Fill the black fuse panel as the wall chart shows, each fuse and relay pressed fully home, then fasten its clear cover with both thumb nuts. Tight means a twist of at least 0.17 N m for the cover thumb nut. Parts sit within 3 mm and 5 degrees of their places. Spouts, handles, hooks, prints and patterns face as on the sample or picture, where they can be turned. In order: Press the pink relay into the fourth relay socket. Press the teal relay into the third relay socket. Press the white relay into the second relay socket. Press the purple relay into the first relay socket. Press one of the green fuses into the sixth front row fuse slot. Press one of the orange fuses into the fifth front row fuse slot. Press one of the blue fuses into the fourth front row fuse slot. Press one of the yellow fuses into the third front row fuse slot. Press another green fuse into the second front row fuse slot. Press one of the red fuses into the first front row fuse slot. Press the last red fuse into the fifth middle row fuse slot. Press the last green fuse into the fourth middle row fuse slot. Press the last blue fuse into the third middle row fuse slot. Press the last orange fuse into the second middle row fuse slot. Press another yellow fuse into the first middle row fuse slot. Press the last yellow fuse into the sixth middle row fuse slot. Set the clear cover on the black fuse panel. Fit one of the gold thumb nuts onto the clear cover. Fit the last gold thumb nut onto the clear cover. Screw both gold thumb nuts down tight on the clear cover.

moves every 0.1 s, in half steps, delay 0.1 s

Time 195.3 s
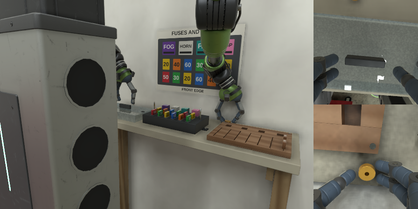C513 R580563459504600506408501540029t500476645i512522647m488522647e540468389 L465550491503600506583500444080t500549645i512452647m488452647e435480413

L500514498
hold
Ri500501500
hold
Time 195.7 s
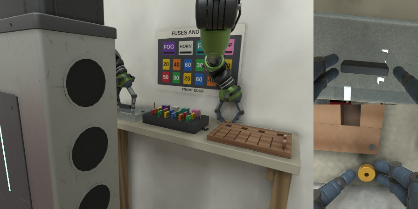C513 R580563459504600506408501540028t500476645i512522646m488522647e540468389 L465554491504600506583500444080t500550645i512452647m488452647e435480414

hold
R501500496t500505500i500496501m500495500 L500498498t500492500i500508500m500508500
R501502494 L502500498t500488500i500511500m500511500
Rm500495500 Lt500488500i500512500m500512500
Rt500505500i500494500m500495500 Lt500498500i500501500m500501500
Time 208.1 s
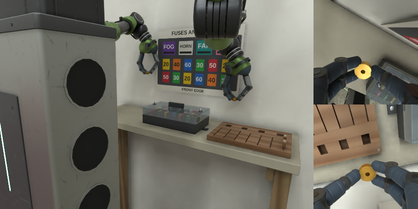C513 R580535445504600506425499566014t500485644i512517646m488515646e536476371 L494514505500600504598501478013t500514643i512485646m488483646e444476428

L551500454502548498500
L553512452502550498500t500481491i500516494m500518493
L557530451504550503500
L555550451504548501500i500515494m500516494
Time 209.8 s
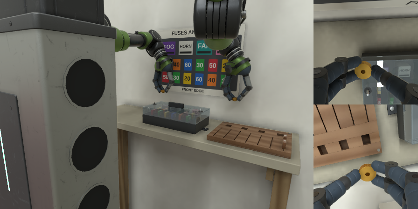C513 R580535444504600506425499566014t500485644i512517646m488515646e536476371 L511535489504600506575501434013t500514643i512485646m488483646e448476425

B457513498
Lm500516494 B449516498
B446517497
B450516497
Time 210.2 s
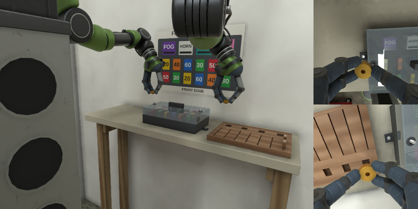C513 R565535430504600506426499567014t500485644i512517646m488515646e522476359 L497535476504600506574501433013t500514643i512485646m488483646e435477414

B459513498
B474508499
B489503499
hold
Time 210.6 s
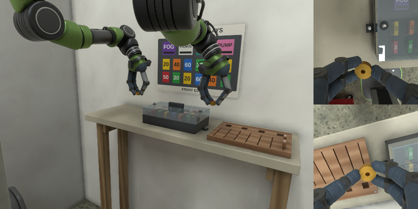C513 R551534419505600506426499567014t500485644i512517646m488515646e508476348 L484534465505600506574501433013t500514643i512485646m488483646e421476403

hold
hold
hold
hold
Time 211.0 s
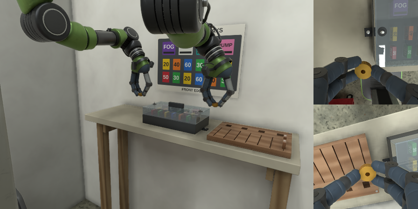C513 R554536421504600506426499567014t500485644i512517646m488515646e508476347 L487536467504600506574501433013t500514643i512485646m488483646e422476403

hold
hold
hold
hold
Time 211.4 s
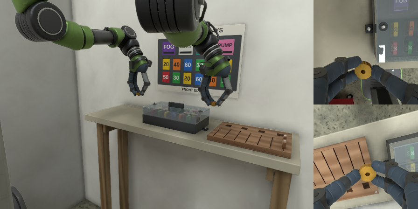C513 R552535419504600506426499567014t500485644i512517646m488515646e508476347 L485535465504600506574501433013t500514643i512485646m488483646e421476403

hold
hold
hold
R494490511 L508492501502510502500
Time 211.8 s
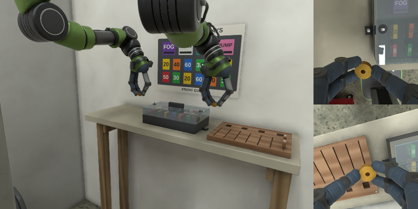C513 R553535420504600506426499567014t500485644i512517646m488515646e508476347 L486535466504600506574501433013t500514643i512485646m488483646e421476403

R491484533500500502500 L523488508501520504500
R486482563499502504500 L542488515503536509500
R482488584497502506500 L556492519504546513500
R479496594497502506500 L559498522504550515500
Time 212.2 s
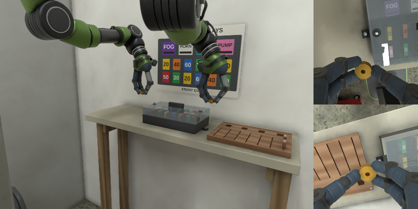C513 R551533426503600506426498568014t500485644i512517646m488515646e509474352 L490534467502600507564504423013t500514643i512485646m488483646e425475407

R477502590 L556502519504544513500
R481510568499502504500 L541508511503532509500
R487514542 L524512504501518504500
R491512519
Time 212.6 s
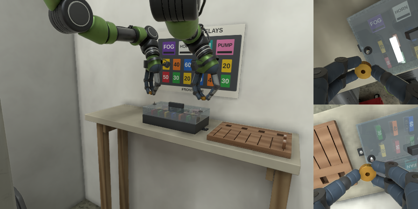C513 R548534441500600504427498569014t500485644i512517646m488515646e511467367 L499535471497600509543509410013t500514643i512485646m488483646e436469416

L502504498
hold
hold
hold
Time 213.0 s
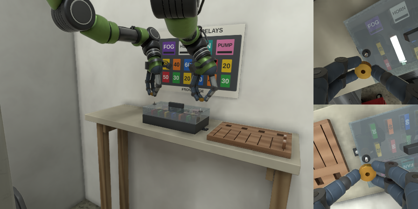C513 R547536443500600504428497569014t500485644i512517646m488515646e512465370 L500536471496600509541510410013t500514643i512485646m488483646e438467417

R500504498 L502504500
R498510498 L506510501
R497518495 L508518501500502502500
R495522495 L508522501
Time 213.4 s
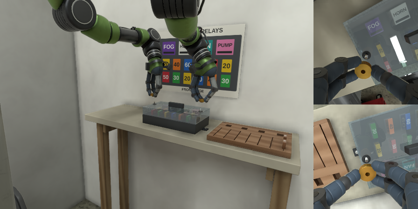C513 R547537443500600504428497569014t500485644i512517646m488515646e512465370 L500537471496600509542509410013t500514643i512485646m488483646e438467418

R495524495 L506524501
R497522495 L504520501498500500500
R498516498 L502516500
R498512498 L498512498
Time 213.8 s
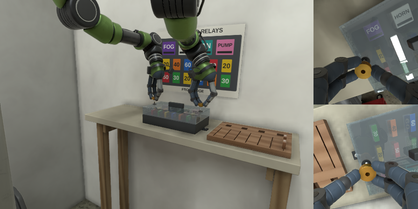C513 R547541442500600504427497569014t500485644i512517646m488515646e512464371 L502541472496600508541509409013t500514643i512485646m488483646e440465420

R498508498 L498510498
R498508498 L498508498
R500508498 L500506498
R500508498 L500506498
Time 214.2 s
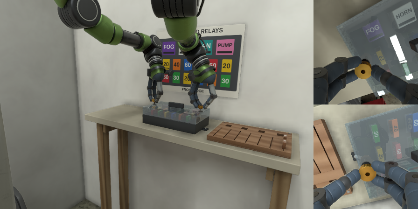C513 R547543442500600504428497569014t500485644i512517646m488515646e512464371 L502544472496600508541509409013t500514643i512485646m488483646e441464421

hold
L498502498
hold
hold
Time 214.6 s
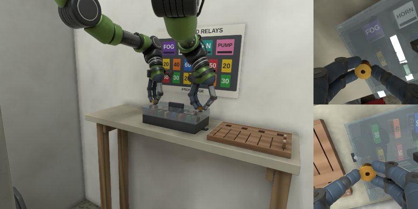C513 R547544442500600504427497569013t500485644i512517646m488514645e512464372 L501545472496600508541509409013t500514643i512485646m488483646e441464421

hold
R500502498 L500502498
R500504498500502498500 L500504498502502500500
R500504498500514498500 L500506498500512500500
R501504496500528500500 L498504498500526500500
R501504496500550500500 L499504496498550500500
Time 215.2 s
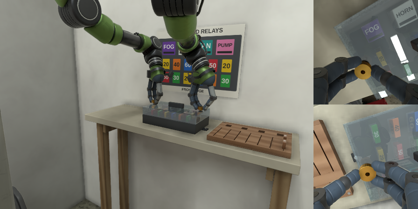C513 R547544442501600504430498572013t500485644i512517646m488514645e512463372 L501545472496600508538509408013t500514643i512485646m488483646e442464421

R501502494502570502500 L497502495498570500500
R499502494504594503500i500486495m500485494 L497502495498594500500
R499502494506610503500t500516493 L495502495500612502500
R497502493504620501500 L494502497500620502500
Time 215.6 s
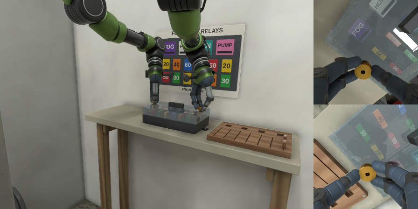C513 R547545442502600506466495594013t500485644i512517646m488514645e515459377 L501545472500600509496509400013t500514643i512486645m488483646e445460424

R497502493502622500500 L494502497500622502500t500482492i500514494m500517493
R497502495500622502500 L494502499500622502500
R495502495500622502500 L494502499500622502500
R494502497500622502500 L496502501500622502500
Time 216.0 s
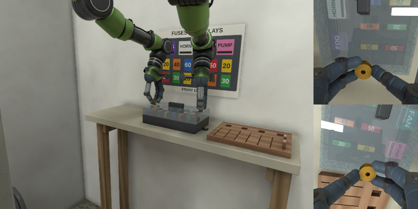C513 R546545442506600505536493593013t500485644i512517646m488514645e520455380 L500545472506600507432509427013t500515643i512486645m488483646e451457425

R494502497500622502500 L496502501500622502500
R496502499500622502500 L496502501502622502500t500481491i500515494m500517493
R496500499500622502500 L495500503502622502500
R496500499500622502500 L497500504502622502500
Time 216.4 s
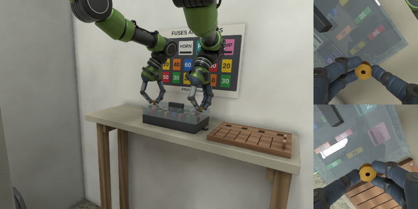C513 R546545442507600500588494547013t500485644i512516646m488514645e523457377 L500545472509600502401509490013t500515643i512486645m488484646e451459420

R496500499500622502500 L499500504502622502500
R498500502502620500500 L499500504502620500500
R498500502502620500500 L501498504502620500500
R500498502502620500500 L501498504502620500500
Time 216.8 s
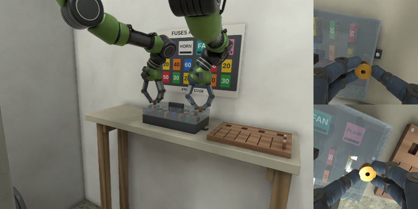C513 R545544442506600495597494478013t500485644i512516646m488514645e522464368 L500545473508600496418509557013t500515643i512486645m488484646e446465413

R500498502502622502500 L503498505504622501500
R502498502502622500500 L505498505504622501500
R502498502502620500500 L506498503502620498500
R502498502502616500500 L506498501502616498500
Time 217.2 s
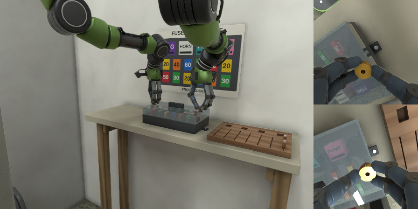C513 R545544443501600493559494419013t500485644i512516646m488514645e518470358 L500545473502600492476508597013t500514643i512485646m488484646e438471407

R502498500500608500500 L506498501502608498500
R502498500500592500500 L504498499502592498500
R502498498500574500500 L504498499500574500500
R502500498500552498500 L502498498500552500500
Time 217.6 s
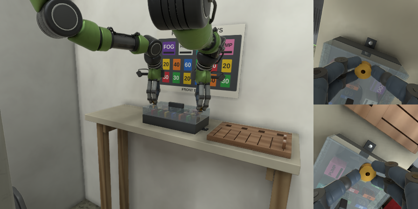C513 R546544443496600494502494400013t500485644i512517646m488514646e513474352 L501545474498600493536508593013t500514643i512485646m488483646e432473404

R500498498500534498500 L502498498498534500500
R500498498498518498500 L503498496500518500500
hold
hold
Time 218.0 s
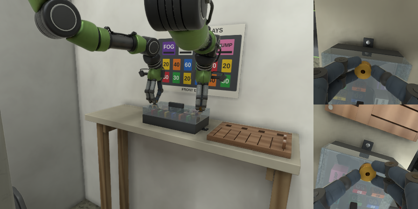C513 R546544443496600494481494402013t500485644i512517646m488514646e511474350 L501545474496600493554508584013t500514643i512485646m488483646e431474404

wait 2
R501498496500500502500t500508497i500493497m500492497 Lt500491496i500508497m500509497
Rt500501500i500499500m500499500 L500496498498500500500t500499500i500501500m500501500
Rt500499500i500501500m500501500 Lt500501500i500499500m500499500
R500498498500498500500t500498500i500503500m500502500 L501496496498496500500t500503500i500498500m500498500
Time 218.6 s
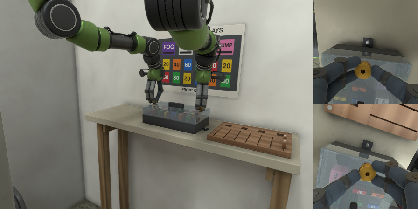C513 R546544443496600494481493402015t500484644i512517646m488515646e511474351 L501545474496600493555508583015t500515643i512484646m488482646e431474404

R498496498502488500500t500497500i500504500m500503500 L500496498500486500500t500504500i500497500m500497500
R498492500502472498500t500497500i500504500m500503500 L500492498502470498500
R498488498502450498500m500503500 L498488500502448498500t500501500i500498499m500498499
R498484498502428500500i500501500 L496484499502428498500
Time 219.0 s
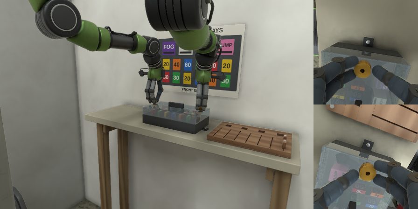C513 R546544443496600494487494401021t500481644i512521646m488518646e512474350 L501544474497600493549508587022t500519644i512480647m488479647e431474404

R496484497502404500500t500498500m500503500 L494484499502404500500
R494486499502384500500t500497501i500501500m500503500 L494488499502384500500t500501500i500498500
R494492497502370500500 L494492497500370500500t500503501i500498501m500499501
R496496497502362500500t500498501m500502500 L492496497500362500500t500504502i500498501
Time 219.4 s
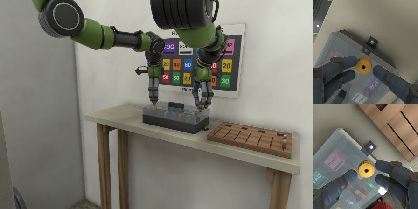C513 R545542443500600493537494407026t500479645i512522646m488521646e514473353 L501542474501600493500507600023t500519644i512479646m488478646e434473405

R497498495502360500500 L495498495500360500500
R497498493500360500500t500499500 L495498493500360502500t500503501
R497498491500360500500 L495498493500360502500
R497496491500360502500 L495498493500360502500
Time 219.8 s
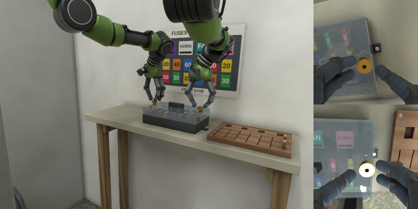C513 R545542442505600496593494464029t500477645i512523646m488523646e520467363 L500542473507600496427508568029t500523645i512478646m488477647e443468410

R499496494500360502500 L497498493498360502500
R499496494500360502500 L497498493498360502500
R501498494500360500500 L499496494498360502500
R501498494500360500500 L499496494498360502500
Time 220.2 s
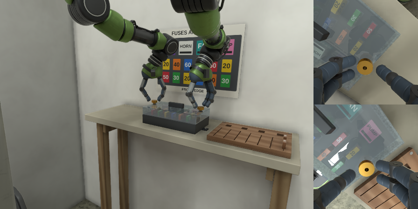C513 R546542442506600501589494545029t500476645i512523646m488523646e523460373 L500542472508600502401508492030t500524646i512478647m488477647e450461418

R501498496498360500500 L501496494498360500500
R501498496498360500500 L501498494498360500500
R503496496498360500500 L501498494498360500500
R503496496498360500500 L501498494498360500500
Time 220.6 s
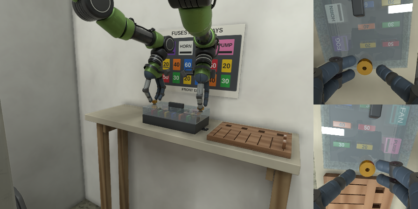C513 R546542441503600506527494596029t500476645i512523646m488523646e520457378 L501542472504600506439507421030t500524646i512478647m488477647e450457424

R503496496498360500500 L503496496498360500500
R502498498498360500500 L503496496498360500500
R502498498498362500500 L502498498498360498500
R502498500500362500500 L502498498498362498500
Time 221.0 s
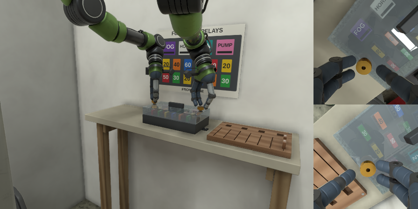C513 R547542442498600506448494585029t500476645i512523646m488523646e514462373 L501542472498600507517507402030t500524646i512478647m488477647e443462423

R502498500500362498500 L504498501498362498500
R502500502500360498500 L504498503499362496500
R500500502500358498500 L502498502501358496500
R499500504500358498500 L500498502500358498500
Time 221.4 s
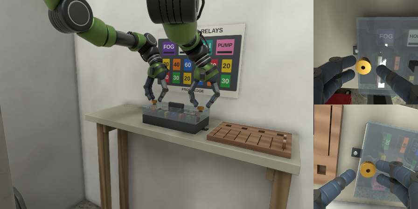C513 R547542442494600502402494519029t500476645i512523646m488523646e510469362 L502542472495600503584506446030t500524646i512478647m488477647e435469415

R498502502500370498500 L500502500500370498500
R498504502500386500500 L500506502500386500500
R498510500500406500500 L500510500502406500500
R498514500500424500500 L498512500502424500500
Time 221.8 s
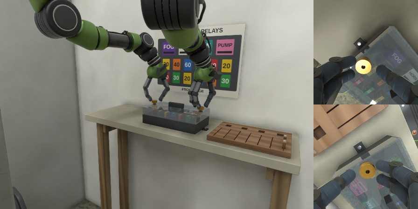C513 R547542443495600496417494444029t500476645i512523646m488523646e509474353 L502542473494600498598506521030t500524646i512478647m488477647e430474407

R498512498500446500500 L498512500500446500500
R498510498500464500500 L496510497500464500500
hold
hold
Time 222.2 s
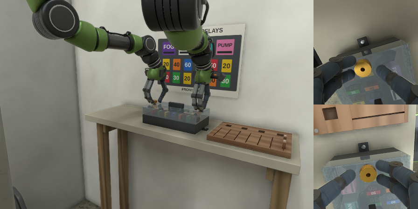C513 R547544443497600494443493418029t500476645i512523646m488523646e509474351 L502544473495600496583506555030t500524646i512478647m488477647e429474405

hold
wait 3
R499498496
hold
hold
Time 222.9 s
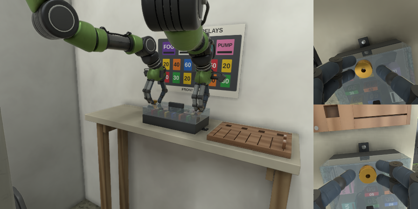C513 R547545443497600494446493416029t500476645i512523646m488523646e509474351 L502545473495600496582506557030t500524646i512478647m488477647e429474404

hold
hold
Rt500505500i500495500m500496500 L498500500t500495500i500505500m500505500
R500500500
Rt500505500i500495500m500496500 L498500500t500495500i500505500m500505500
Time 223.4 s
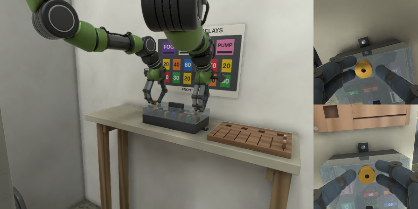C513 R547545443497600494446493416028t500477645i512522646m488522646e509474351 L501545473495600496582506557028t500523646i512478647m488478647e429474404

Rt500505500i500495500m500496500 Lt500495500i500505500m500505500
Rm500496500 Lt500493497i500505498m500505498
Rt500501500i500499500m500499500 L498500498500502500500t500485493i500512495m500512495
R500498500500512500500t500508497i500494498m500494498 L500498500500512500500
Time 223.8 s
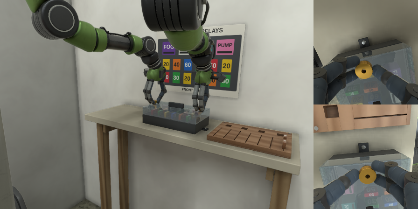C513 R547545443497600494446493416018t500483646i512517647m488518647e510474351 L501545473495600496582506557017t500517645i512483647m488483647e429474404

R502498500502528500500t500517492i500487495m500488495 L502498500500526498500t500485493i500512495m500512495
R502498500502550500500t500518491i500485494m500486494 L502496498502550498500t500482492i500515494m500515494
R502496498502570498500t500516493m500485495 L503496496502570498500t500481491i500517493m500516493
R501496496500594498500i500487495 L503496496502594498500m500517493
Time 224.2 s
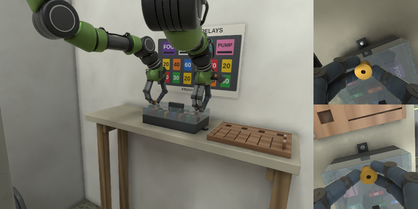C513 R547545443495600495431493428013t500486644i512515646m488518646e509474352 L501545473495600498591506541014t500515644i512484646m488484646e429474405

R501496496500610498500 L503496496500610498500
R501496496500618498500 L501496496500618498500
R501496496500620498500 L501496494500620498500
R501496496500620498500 L499496494500620500500
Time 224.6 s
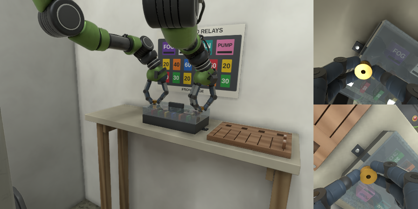C513 R547545442494600498404494474013t500486644i512515646m488517646e509472357 L502545473494600501599506488014t500515644i512484646m488484646e431472410

R501496496500620500500t500514495m500486495 L499496494500620500500
R499496496500620500500 L497496495500620502500
R499496496500620500500 L497496495500620502500
R499496496500620500500t500513495i500489496m500487495 L497496495500620502500
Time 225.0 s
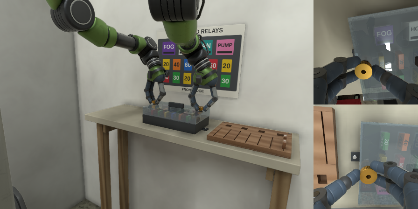C513 R547545442495600504414494551014t500485645i512515646m488517646e511467367 L501545472497600506561506421014t500515644i512484646m488484646e437467418

R499496496498620500500t500512495 L497496495500620502500
R499496496500620502500t500511495i500490496m500488495 L494496497500620502500
R498496498500620502500m500489496 L494496497500620502500
R498496498500622502500 L496496499500620502500
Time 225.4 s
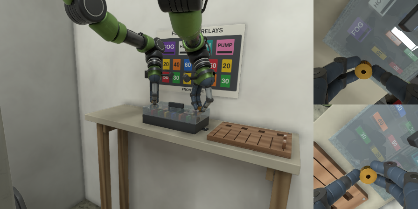C513 R546545442499600506467494594014t500485645i512515646m488517646e516460376 L501545472501600507494507400014t500515644i512484646m488484646e445460424

R498496498500622502500t500512495m500489496 L496496499500620502500
R498496498500622502500 L496496501500620502500
R498496498500620502500t500514495i500489496m500488496 L496496501502620502500
R498496498502620502500t500514494 L496496501502620502500
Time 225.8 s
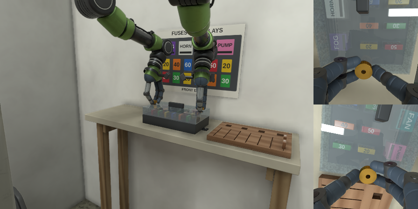C513 R546545442503600505537494593014t500485645i512515646m488517646e521455380 L500545472505600504431506428014t500515644i512484646m488484646e452455427

R498496498502620502500 L496496501504620501500
R498496498502622502500 L498494502502620500500
R498496498502622502500 L498496502502620500500
R500496498502622502500 L498494502502620502500
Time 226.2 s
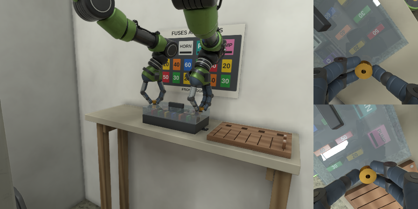C513 R545545442506600502588493546014t500485645i512515646m488517646e523458376 L500545473507600500401507491014t500515644i512484646m488485646e452458421

R500496498502622502500 L500494502504620501500
R500496500502620502500t500513495i500490496 L500496502504620501500
R500498500502620500500 L502496502502620500500
R500498500504620501500 L502496502502618500500
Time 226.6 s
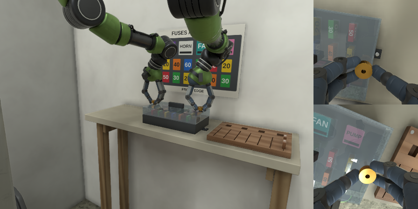C513 R546545443506600498597493478014t500484645i512515646m488516646e522465366 L500545473505600496419507558014t500515644i512484646m488485646e447465413

R500496500504622501500 L502496502502618500500
R502496500504622501500 L504496503502620500500
R502498500502622500500 L504496503502620500500t500482492m500515494
R502498500502616500500 L504496501502616498500
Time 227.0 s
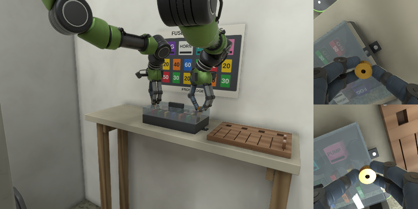C513 R546545443504600494559493419014t500484645i512514646m488516646e517471357 L501545473501600494476507597014t500515644i512484646m488484646e439470407

R500498500502608498500 L504496501502606498500
R500498498502592498500 L502496498500592498500
R500498498502576498500 L502496498500574498500
R500498498500554500500t500513495i500492497m500490496 L500496498498552498500
